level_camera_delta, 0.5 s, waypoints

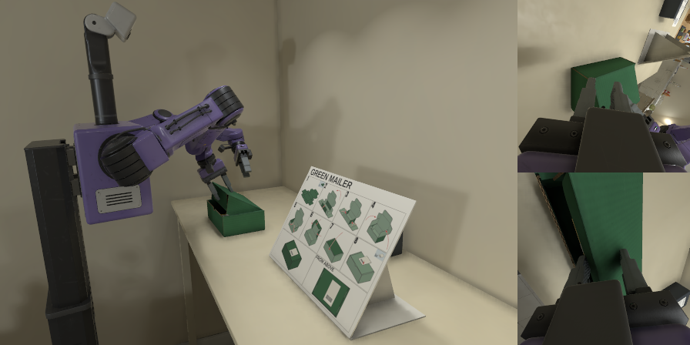R -147 347 1307, 37 92 15, 86 -39 33, 48. L -64 316 1520, 25 67 -70, 23 -74 -63, 26. Base. Camera 476, -1 21 98, 100 4 0

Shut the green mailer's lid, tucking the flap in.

R493517496501500499499 L500500500 B500500500
